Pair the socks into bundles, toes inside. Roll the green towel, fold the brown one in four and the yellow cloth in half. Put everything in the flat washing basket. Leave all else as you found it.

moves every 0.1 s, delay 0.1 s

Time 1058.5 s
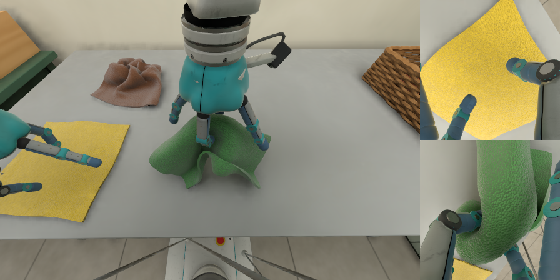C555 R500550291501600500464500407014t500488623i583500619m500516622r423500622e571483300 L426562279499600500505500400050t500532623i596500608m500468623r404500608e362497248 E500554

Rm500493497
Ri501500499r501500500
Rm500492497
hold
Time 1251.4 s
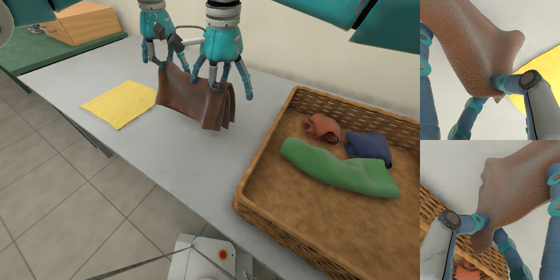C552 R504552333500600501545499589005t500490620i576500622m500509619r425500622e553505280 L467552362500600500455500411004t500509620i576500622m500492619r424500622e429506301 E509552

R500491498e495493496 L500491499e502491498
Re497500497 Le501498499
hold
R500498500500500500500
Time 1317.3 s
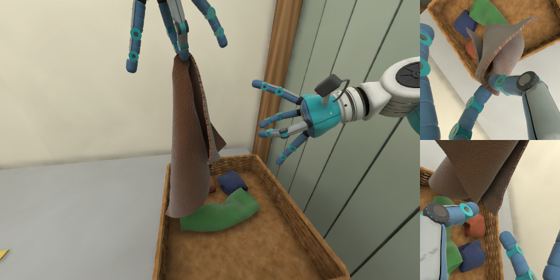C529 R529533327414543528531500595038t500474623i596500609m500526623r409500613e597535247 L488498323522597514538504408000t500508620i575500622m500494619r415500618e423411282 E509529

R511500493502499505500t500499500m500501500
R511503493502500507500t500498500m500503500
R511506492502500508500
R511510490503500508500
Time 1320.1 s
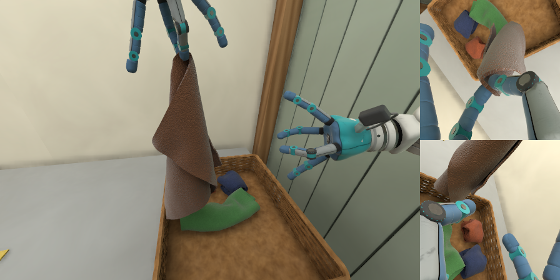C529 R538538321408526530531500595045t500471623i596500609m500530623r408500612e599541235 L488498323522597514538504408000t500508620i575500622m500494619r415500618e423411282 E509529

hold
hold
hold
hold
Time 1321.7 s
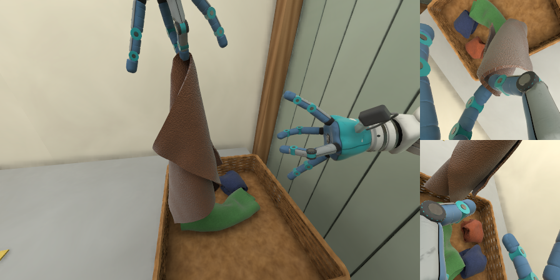C529 R538538321408526530531500595045t500471623i596500609m500530623r408500612e599541235 L488498323522597514538504408000t500508620i575500622m500494619r415500618e423411282 E509529

hold
hold
hold
hold
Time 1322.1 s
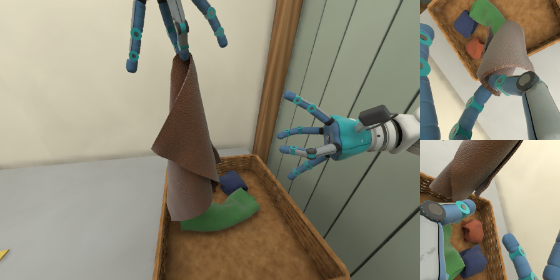C529 R538538321408526530531500595045t500471623i596500609m500530623r408500612e599541235 L488498323522597514538504408000t500508620i575500622m500494619r415500618e423411282 E509529

hold
hold
hold
hold
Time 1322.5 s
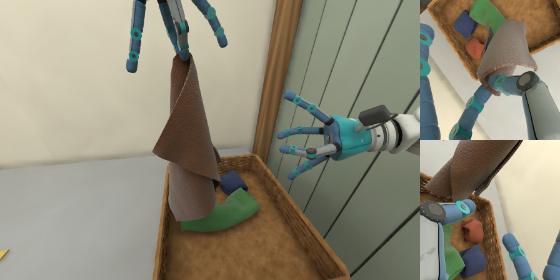C529 R538538321408526530531500595045t500471623i596500609m500530623r408500612e599541235 L488498323522597514538504408000t500508620i575500622m500494619r415500618e423411282 E509529

hold
hold
hold
hold
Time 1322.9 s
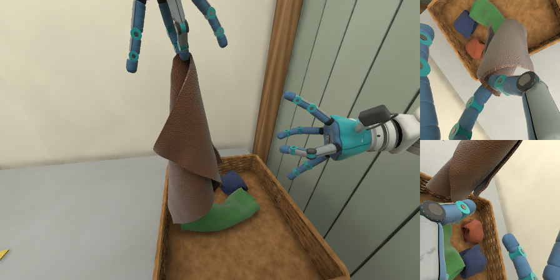C529 R538538321408526530531500595045t500471623i596500609m500530623r408500612e599541235 L488498323522597514538504408000t500508620i575500622m500494619r415500618e423411282 E509529

hold
hold
hold
hold
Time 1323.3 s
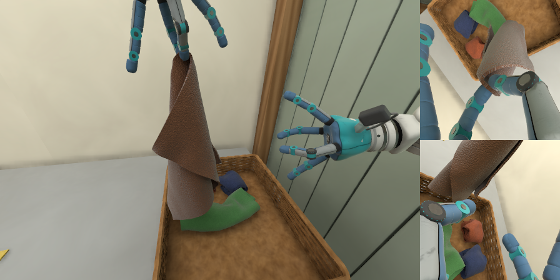C529 R538538321408526530531500595045t500471623i596500609m500530623r408500612e599541235 L488498323522597514538504408000t500508620i575500622m500494619r415500618e423411282 E509529

hold
hold
hold
hold
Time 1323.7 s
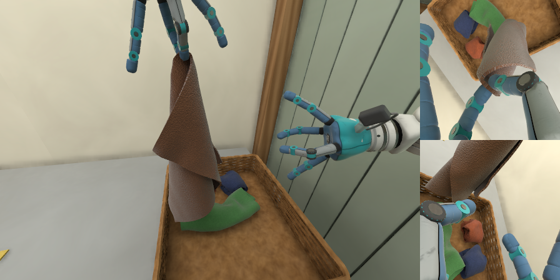C529 R538538321408526530531500595045t500471623i596500609m500530623r408500612e599541235 L488498323522597514538504408000t500508620i575500622m500494619r415500618e423411282 E509529

hold
hold
hold
hold
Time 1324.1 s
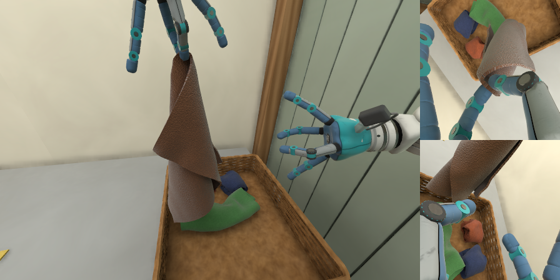C529 R538538321408526530531500595045t500471623i596500609m500530623r408500612e599541235 L488498323522597514538504408000t500508620i575500622m500494619r415500618e423411282 E509529

hold
hold
hold
hold
R492504502501500503500t500501500m500499500
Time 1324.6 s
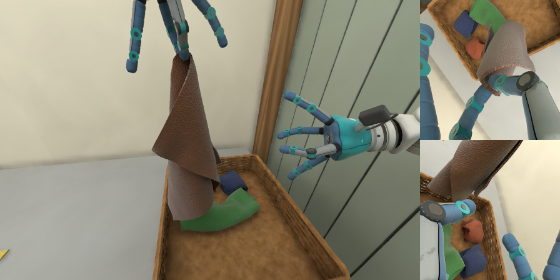C529 R538538321408526530531500595045t500471623i596500609m500530623r408500612e599541235 L488498323522597514538504408000t500508620i575500622m500494619r415500618e423411282 E509529

R485510505501499506500t500501500
R482513506502498507500t500504499i499500501m500493498r496500497
R482512506502498507500t500503500i501500500m500496500r496500496
R482512505502499507500t500504499i500500501m500493498r497500497
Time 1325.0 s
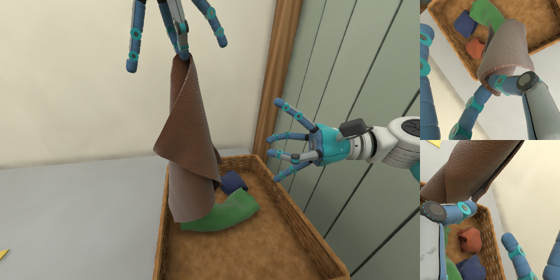C529 R531543323405516528528501596038t500474623i596500609m500525623r406500611e591543237 L488498323522597514538504408000t500508620i575500622m500494619r415500618e423411282 E509529

R483512505502499506500t500502501i501500500m500499501r498500498
R483513506502499506500t500502499i499500501m500496499r499500499
R482512506502499506500t500506498i497500502m500491497r503500503
R482512506502499507500t500501500i500500499m500499500r499500500
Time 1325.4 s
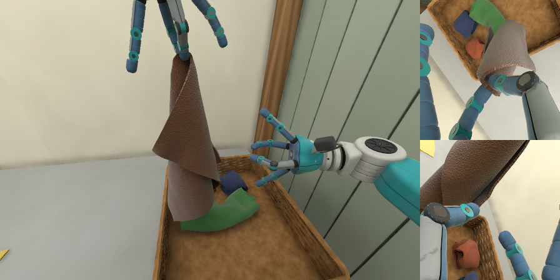C529 R523549326404506527527501596030t500478622i595500609m500521622r405500609e583544239 L488498323522597514538504408000t500508620i575500622m500494619r415500618e423411282 E509529

R483512506502499507500t500504499i499500501m500495498r501500501
R483512506502499506500t500498501i502500498m500502501r499500499
R483512506502499506500t500503499i499500501m500494498r500500499
R483512506502499506500t500500501i501500499m500502502r497500498
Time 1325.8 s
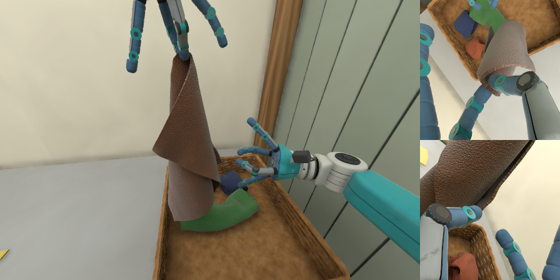C529 R516554329403496525525501597026t500479622i595500609m500518621r406500611e574543244 L488498323522597514538504408000t500508620i575500622m500494619r415500618e423411282 E509529

R484511505502499506500t500503499i501500500m500497499r498500498
R490506503501499504500t500509497i497500503m500488495r501500500
R496501500t500500501i500500499m500500501r498500498
R500499499t500503499i499500501m500495498r501500501
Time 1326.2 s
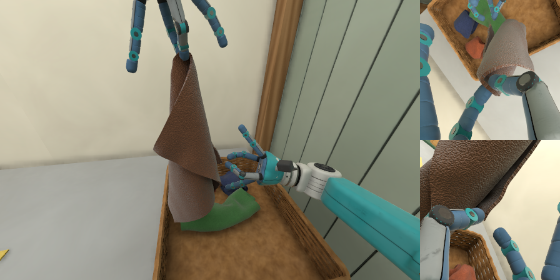C529 R511557331403489524524500597013t500485621i594500611m500511619r406500610e570541249 L488498323522597514538504408000t500508620i575500622m500494619r415500618e423411281 E509529

Rt500495503i503500498m500509504r497500498
Rm500507503
hold
hold
